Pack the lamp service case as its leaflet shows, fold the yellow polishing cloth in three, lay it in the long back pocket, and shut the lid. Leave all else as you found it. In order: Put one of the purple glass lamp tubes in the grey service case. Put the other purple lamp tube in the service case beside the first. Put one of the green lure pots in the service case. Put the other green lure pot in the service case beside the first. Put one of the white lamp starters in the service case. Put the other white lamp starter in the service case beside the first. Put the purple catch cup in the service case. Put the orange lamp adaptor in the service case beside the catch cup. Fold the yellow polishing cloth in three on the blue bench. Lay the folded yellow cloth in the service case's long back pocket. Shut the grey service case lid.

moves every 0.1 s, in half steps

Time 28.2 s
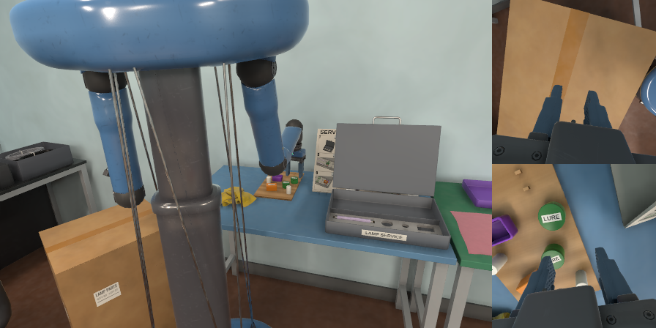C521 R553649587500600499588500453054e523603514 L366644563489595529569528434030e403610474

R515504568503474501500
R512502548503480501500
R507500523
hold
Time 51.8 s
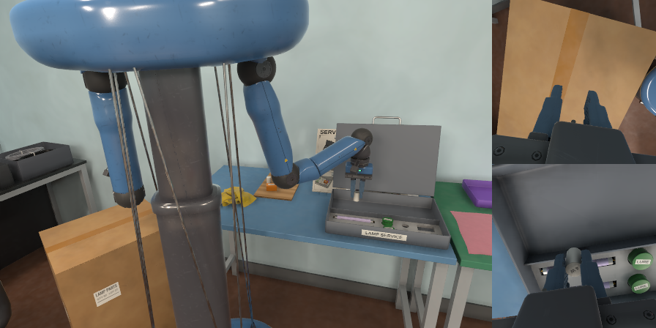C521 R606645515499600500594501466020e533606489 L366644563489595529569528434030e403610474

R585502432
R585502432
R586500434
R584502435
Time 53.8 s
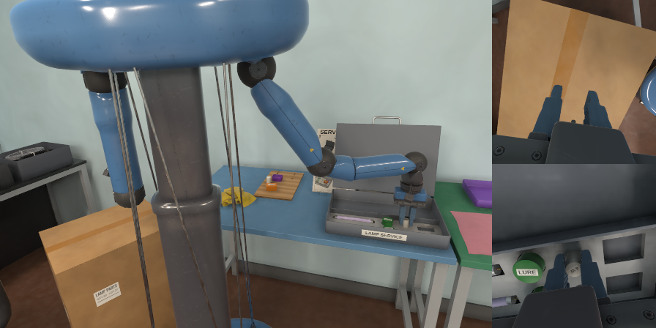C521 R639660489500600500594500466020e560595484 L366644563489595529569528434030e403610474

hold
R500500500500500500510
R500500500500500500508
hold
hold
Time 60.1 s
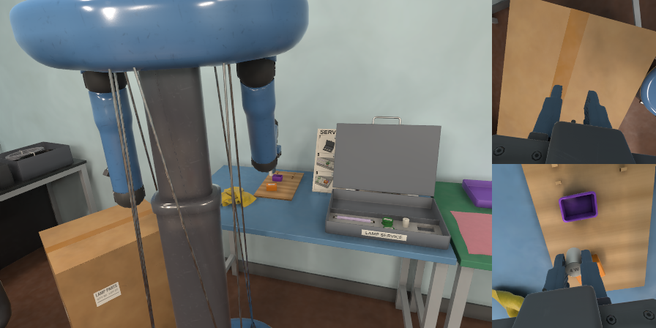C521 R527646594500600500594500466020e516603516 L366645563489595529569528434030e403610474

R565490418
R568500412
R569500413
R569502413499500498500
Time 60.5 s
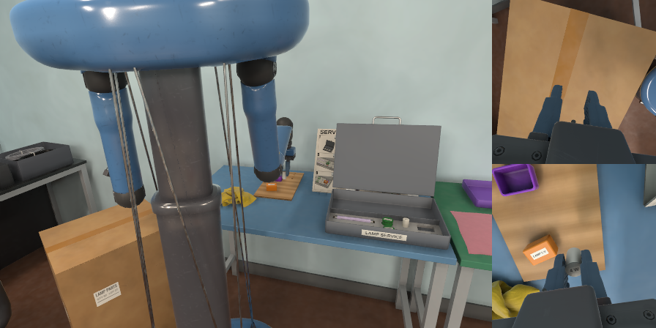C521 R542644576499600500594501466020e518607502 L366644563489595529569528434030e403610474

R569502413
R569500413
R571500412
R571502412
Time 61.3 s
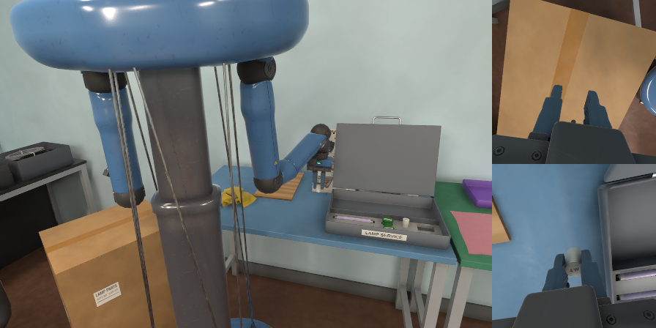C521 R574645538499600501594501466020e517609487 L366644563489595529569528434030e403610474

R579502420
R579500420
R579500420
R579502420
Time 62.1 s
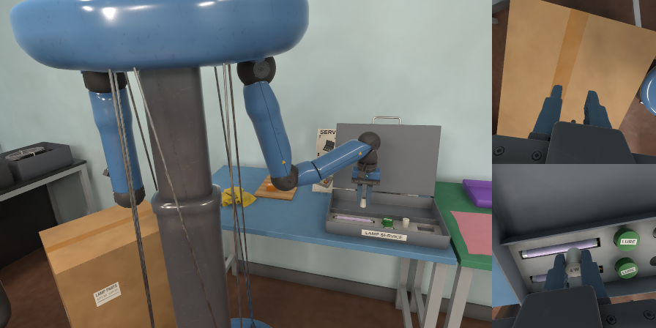C521 R608645502500600501594501466020e532607486 L366644563489595529569528434030e403610474

R579502420
R578500418
R579502420
R576508423
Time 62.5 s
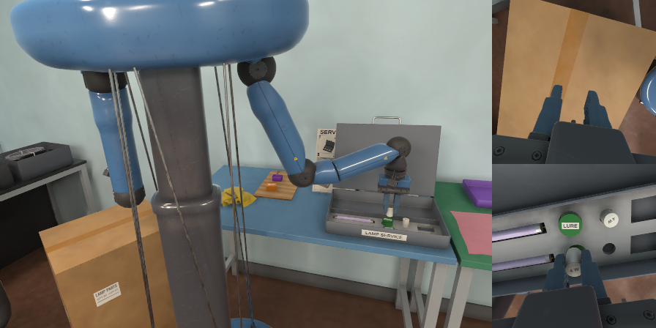C521 R625646484500600500594501466020e547602482 L366644563489595529569528434030e403610474

R566516430
R541532456
R516542483
R504528498
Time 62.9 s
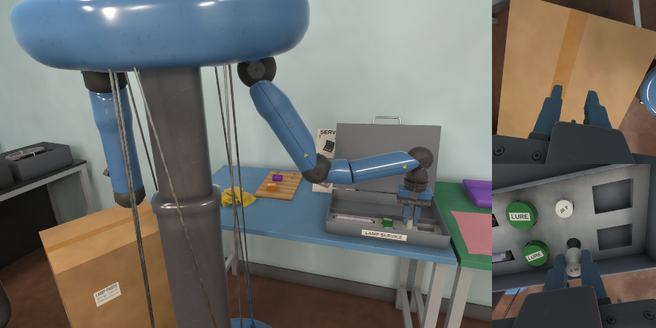C521 R634652474500600500594500466020e555598479 L366644562489595529569528434030e403610474

hold
hold
hold
R500516500
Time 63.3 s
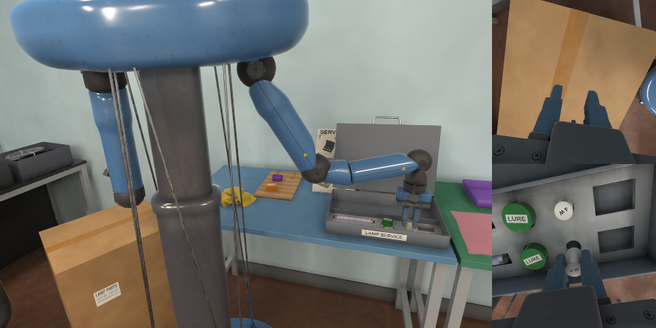C521 R634653474500600500594500466020e554598479 L366644563489595529569528434030e403610474

R500532500
R500532500
R500526500
R500514500
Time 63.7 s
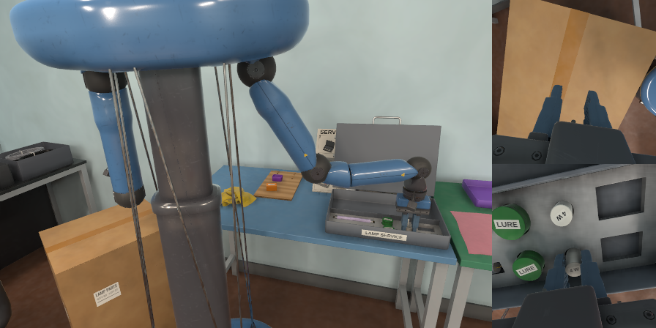C521 R634660474500600500594500466020e555598479 L366644563489595529569528434030e403610474

hold
hold
R500500500500500500510
R500500500500500500508
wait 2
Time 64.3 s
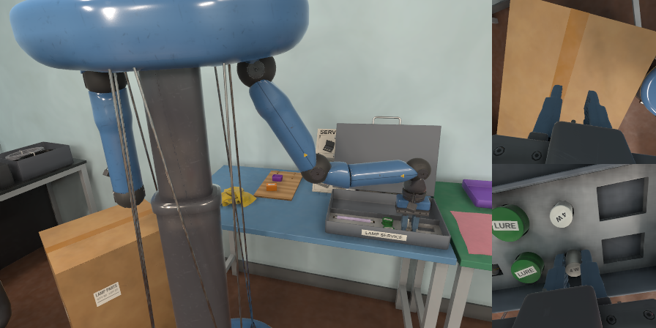C521 R634661474500600500594500466024e555598479 L366644563489595529569528434030e403610474

hold
hold
hold
hold
R500470500
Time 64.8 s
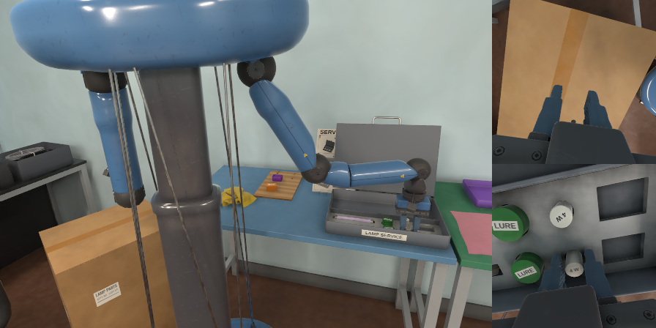C521 R634660474500600500594500466028e555598479 L366644563489595529569528434030e403610474

R495442504500500500538
R476442525
R453456549
R436474566
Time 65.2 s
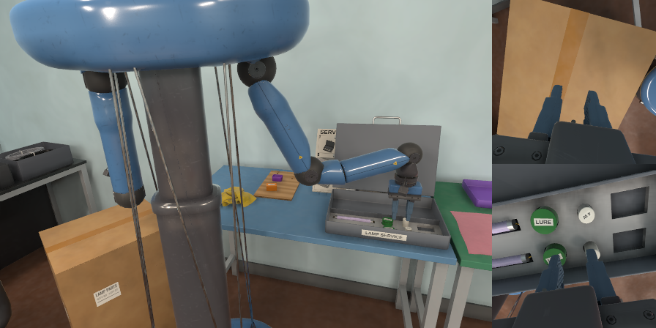C521 R628648482501600500594499466039e550601481 L366644562489595529569528434030e403610474

R429492574
R426502576
R426502576
R426500578
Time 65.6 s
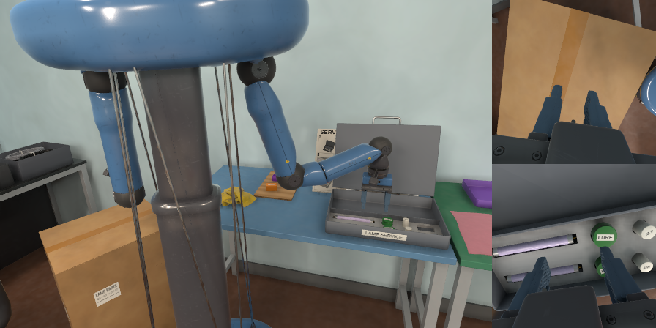C521 R611648499501600500594499466066e535606485 L366644563489595529569528434030e403610474

R426500578
R426502576
R426502576
R426500578
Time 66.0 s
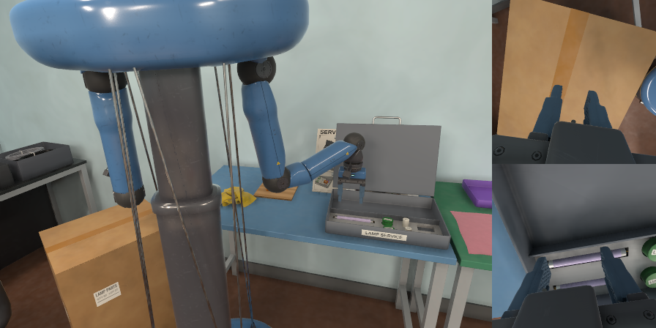C521 R595648516501600500594499466066e524608486 L366644563489595529569528434030e403610474

R428500577
R428502577
R426502578
R426500578
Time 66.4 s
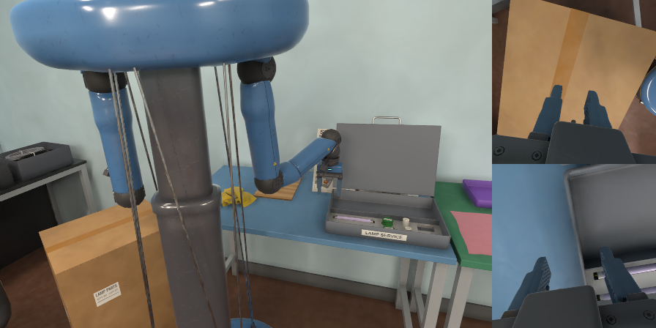C521 R578648533501600500594499466066e517609486 L366644563489595529569528434030e403610474

R429500579
R433500581
R436500584
R443500590
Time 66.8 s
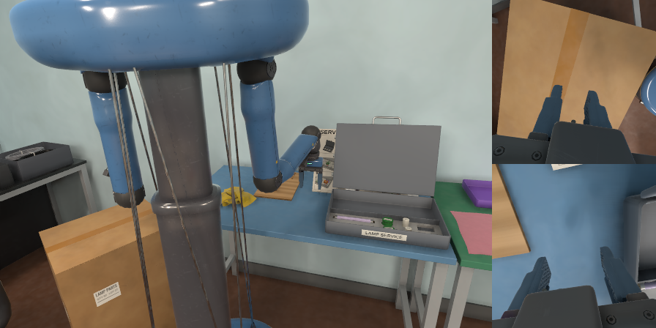C521 R564648551501600500594499466066e516609489 L366644563489595529569528434030e403610474

R449500596
R455500600
R459500600
R459500600
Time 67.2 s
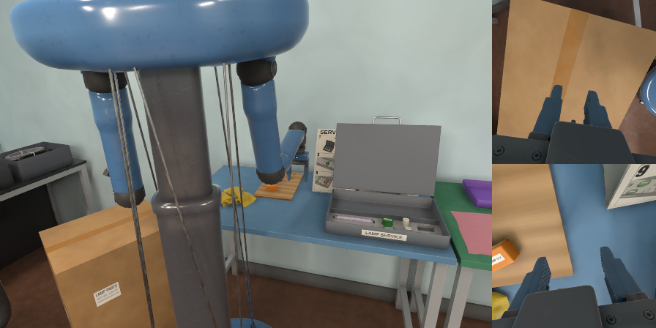C521 R553648573500600500594499466066e520607500 L366644563489595529569528434030e403610474

R457500599
R453502596
R452502594
R451502592
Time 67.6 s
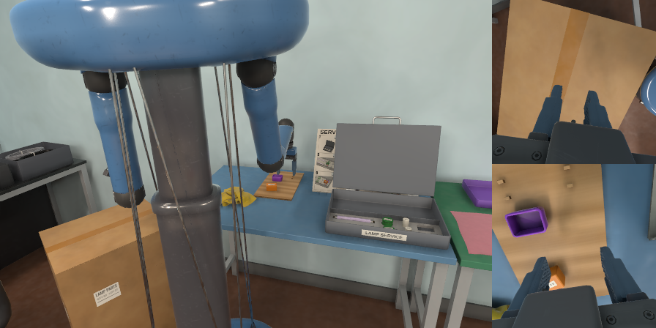C521 R543649594500600499594500466066e521602516 L366644563489595529569528434030e403610474

R453502587
R462502569
R472502549
R487500524
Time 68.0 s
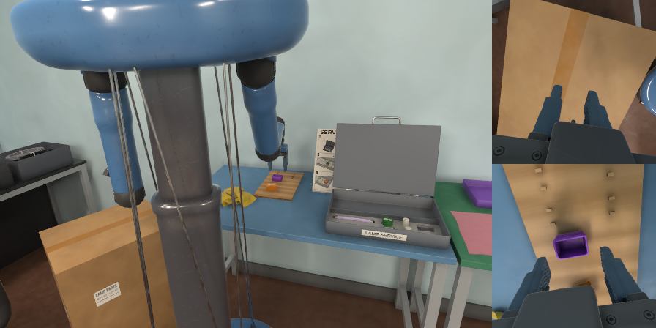C521 R535650607500600500594500466066e520596529 L366644563489595529569528434030e403610474

hold
R500498500
R500500500
R500504500
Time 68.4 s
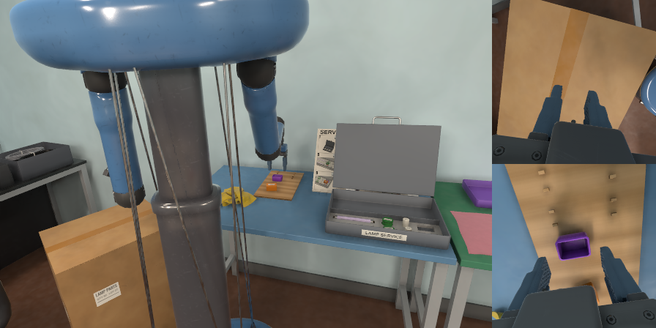C521 R535650608500600500594500466066e520595529 L366644563489595529569528434030e403610474

R500524500
R499542498
R499546498
R500542500
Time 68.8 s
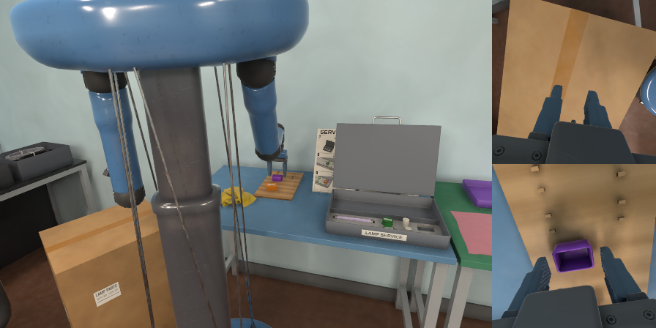C521 R535659607500600500594500466066e520596529 L366644563489595529569528434030e403610474

R500524500
hold
hold
R500498500500500500480
hold
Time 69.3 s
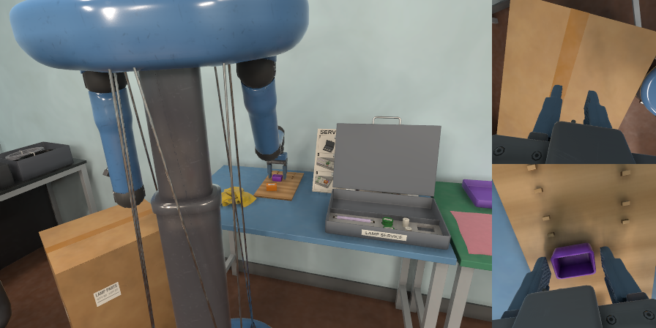C521 R535661608500600500594500466066e520595529 L366644563489595529569528434030e403610474

hold
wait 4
R500500500500500500495
hold
hold
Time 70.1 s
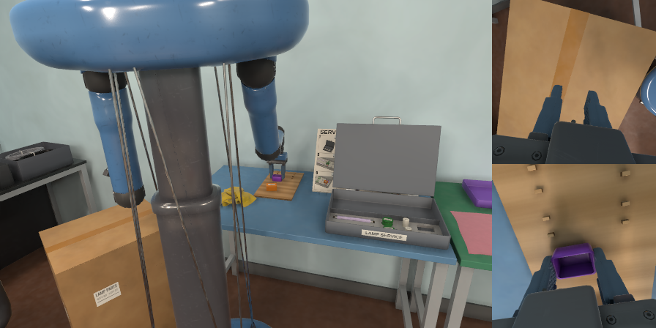C521 R535661608500600500594500466049e520595529 L366644563489595529569528434030e403610474

R500470500
R502440495
R514430473
R528438449
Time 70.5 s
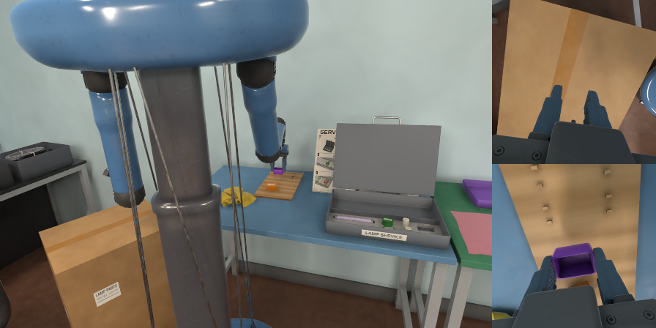C521 R537648604500600500594500466049e520597527 L366645563489595529569528434030e403610474

R542464426
R552490410
R553500403
R551500402
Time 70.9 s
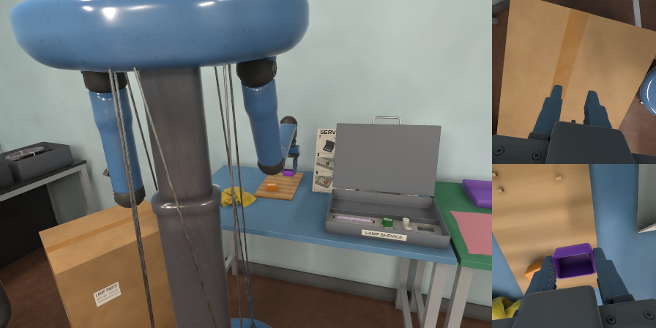C521 R548645584500600501594500466049e521603513 L366644563489595529569528434030e403610474

R548502401
R547502400
R544500399
R544500399
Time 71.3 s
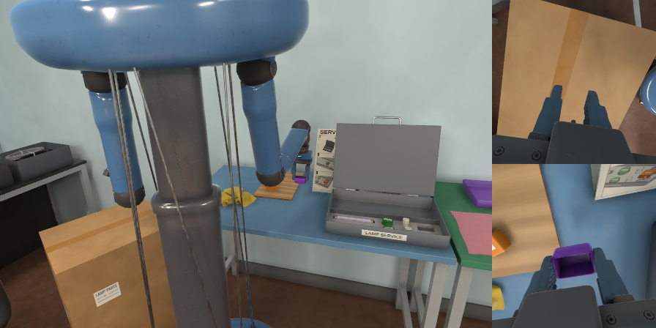C521 R558646562500600501594500466049e519608497 L366644563489595529569528434030e403610474

R551502404
R561502411
R572500419
R580502426
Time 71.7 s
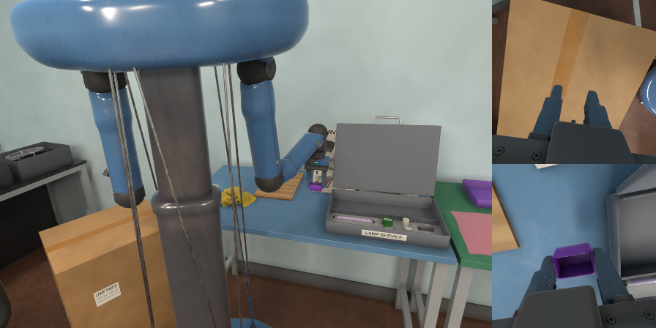C521 R572646543500600501594501466049e517609489 L366644563489595529569528434030e403610474

R587502431
R591500436
R591500436
R591502436
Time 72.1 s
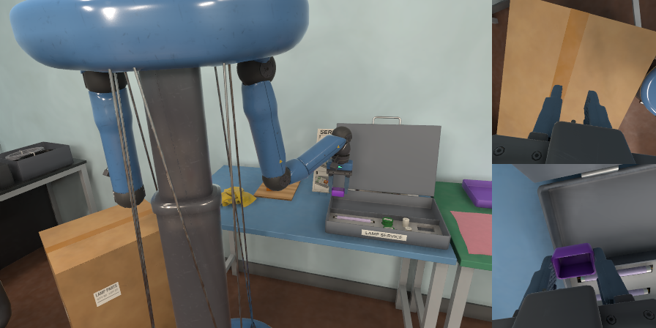C521 R592646528499600500594501466049e524608490 L366644563489595529569528434030e403610474

R591502436
R591500436
R591500436
R591500436
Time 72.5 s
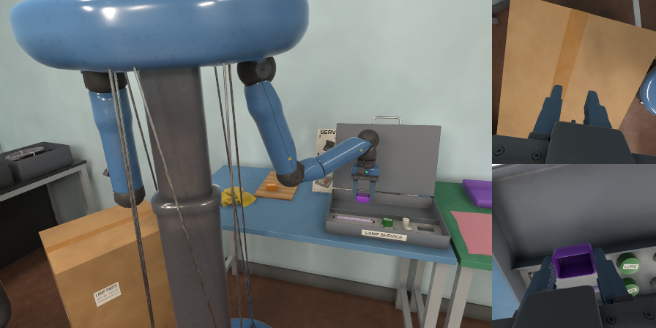C521 R612646514500600500594501466049e536606490 L366644563489595529569528434030e403610474

R591500436
R589500437
R590500439
R591500436
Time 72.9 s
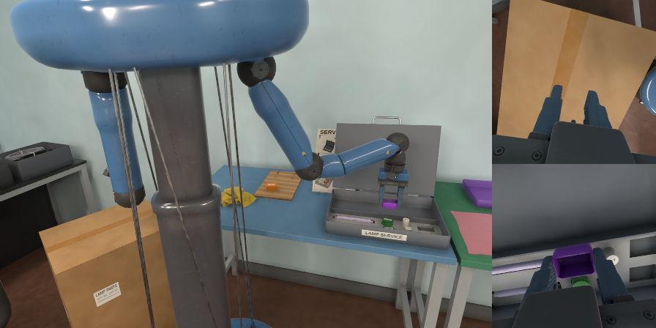C521 R631647500499600500594501466049e551600488 L366644563489595529569528434030e403610474

R591498436
R589500437
R586506439
R578516445
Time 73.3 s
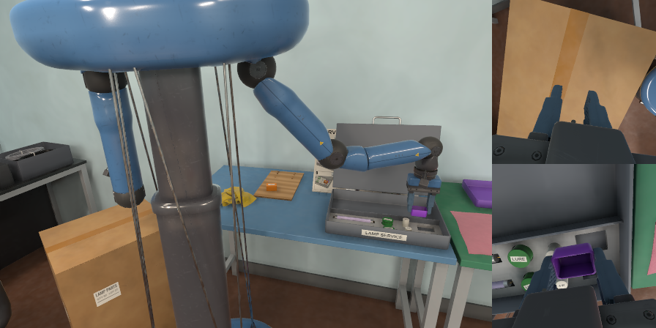C521 R650648486499600500594501466049e569588484 L366644563489595529569528434030e403610474

R549530468
R519540489
R502528499
hold
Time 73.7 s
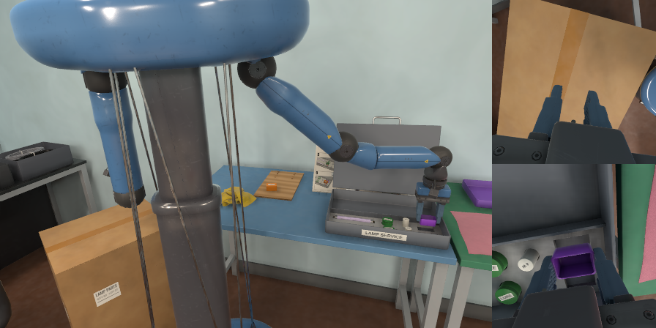C521 R655654483500600500594500466049e576582482 L366644563489595529569528434030e403610474

hold
R501500502
hold
hold
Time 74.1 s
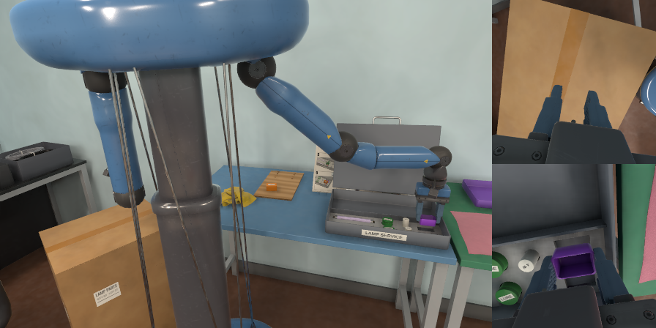C521 R655654483500600500594500466049e576582482 L366644563489595529569528434030e403610474

R500514500
R500530500
R500532500
R500524500
